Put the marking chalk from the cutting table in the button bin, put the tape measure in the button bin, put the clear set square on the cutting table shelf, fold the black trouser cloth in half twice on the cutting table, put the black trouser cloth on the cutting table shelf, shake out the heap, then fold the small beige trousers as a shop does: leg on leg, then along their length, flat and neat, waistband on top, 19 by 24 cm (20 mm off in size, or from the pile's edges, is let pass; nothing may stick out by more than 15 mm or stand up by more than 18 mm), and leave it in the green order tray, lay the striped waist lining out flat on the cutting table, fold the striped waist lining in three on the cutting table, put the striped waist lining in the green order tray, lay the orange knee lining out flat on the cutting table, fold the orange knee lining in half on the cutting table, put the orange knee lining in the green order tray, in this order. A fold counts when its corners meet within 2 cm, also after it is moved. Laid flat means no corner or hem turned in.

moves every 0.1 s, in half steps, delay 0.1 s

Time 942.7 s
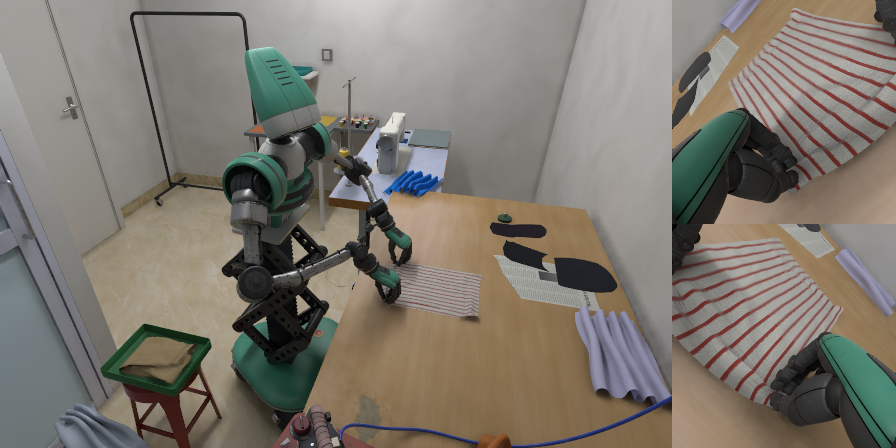C530 R539728519500600500600500495000t515537625i521552626m504554625r487551622l473551610e439682479 L556727568500600500414500551001t515464625i521448626m504449626r487449622l472447609e521677665

Rt500500499i500497499m500495500 Lt502481493i499510496m501505497r500503500l500503500
Rt500504499m500499500 Lt503471488i498515494m501506496
Rt502516496i499493497m500498498 Lt504467486i498516493m501508496
Rt503526491i498487495m500497497 Lt504468486
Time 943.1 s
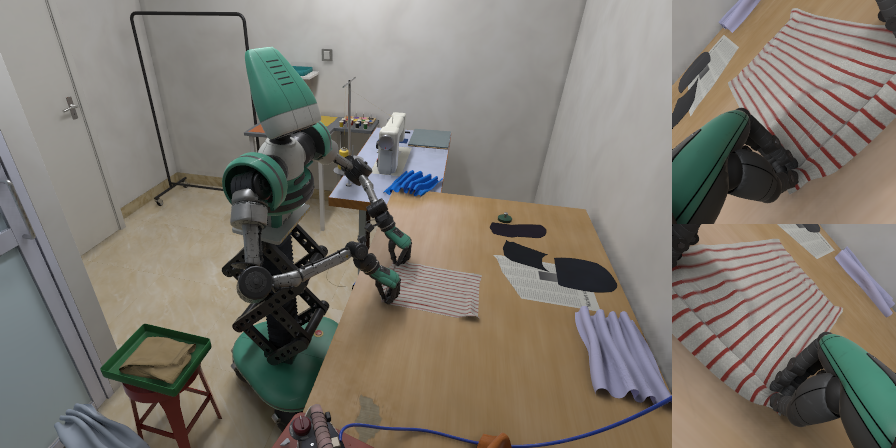C530 R539728519500600500600500495000t515536625i522550626m504549626r487547622l473549610e439682479 L556727568500600500414500551000t515464625i522452625m504450625r487453622l472451609e521677665

Rt504532485i497482492m500493495 Li495513494
Rm500493496 Li496515493
Rm501492496
Rt505529486 Li500517492
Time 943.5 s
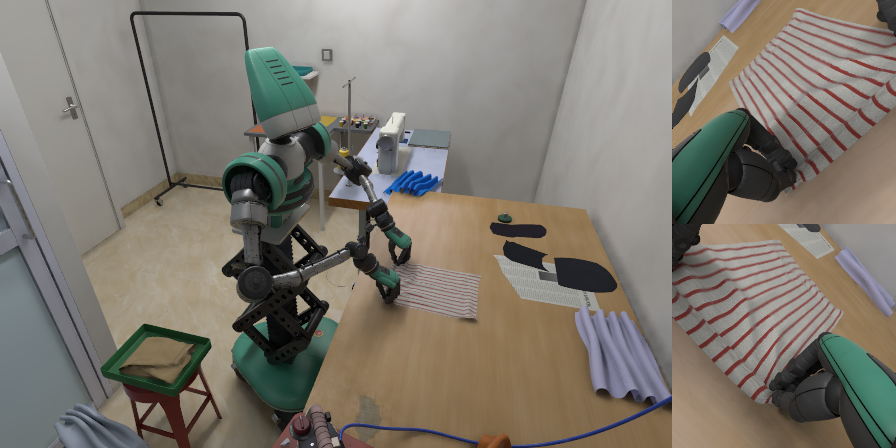C530 R539728519500600500600500495000t514541624i523550626m503551625r487547622l473549610e439682479 L555727567500600500414500551000t512463624i519451625m505449626r487453622l472451609e521677665

Li499517492
R502502498 L502504502
R502496498 L502500502
R504492498 L504494502
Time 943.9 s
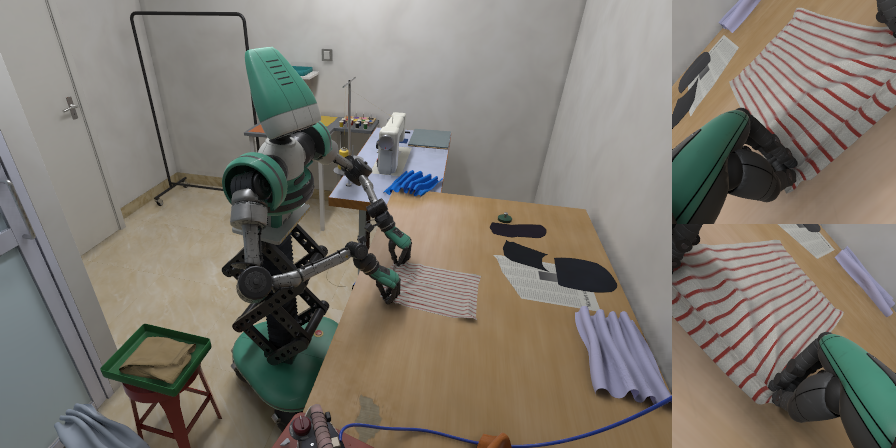C530 R539728519500600500600500495000t514541624i523549625m504552625r487547622l473549610e439682479 L556727568500600500414500551000t513462624i521450625m505449626r487453622l472451609e521677665

R504486498 L506488499m500509495
R502484498 L504484500
R502484498 L502484500
R502488498 L502488500
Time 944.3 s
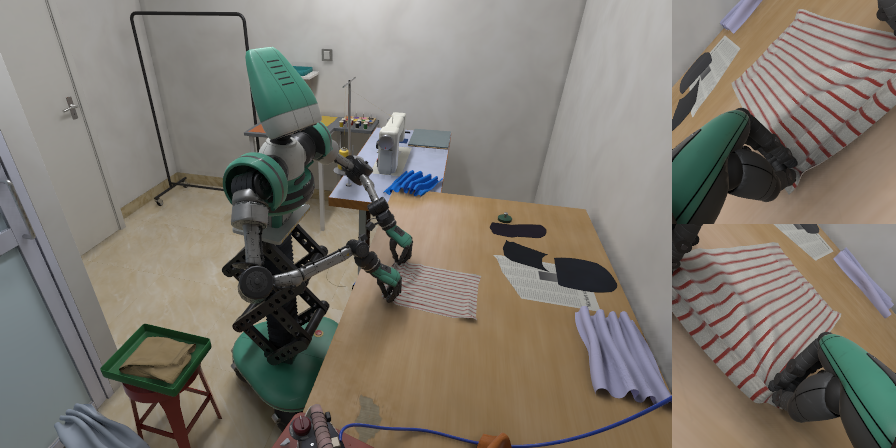C530 R539726519500600500600500495000t514541624i523549625m504552625r487547622l473549610e440681478 L556725567499600500414500551000t513462624i521450626m504449626r487453622l472451609e522677665

L502494500
R500498500 L502498500
hold
hold
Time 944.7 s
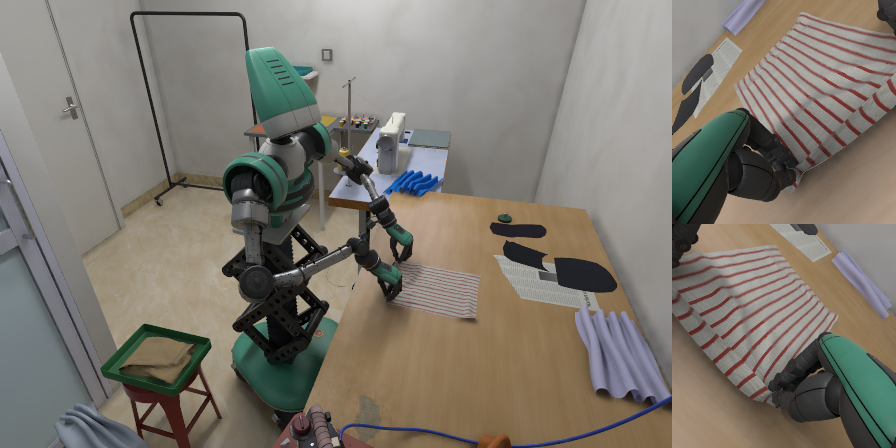C530 R540724518500600500600500495000t514541624i523549625m504552625r487547622l473549610e440681478 L557723567500600500414500551000t513462624i521450626m504449626r487453622l472451609e522676665

R504494498 L502492500
R508486497 L508486499
R512476495 L514476499
R513472493 L518472498
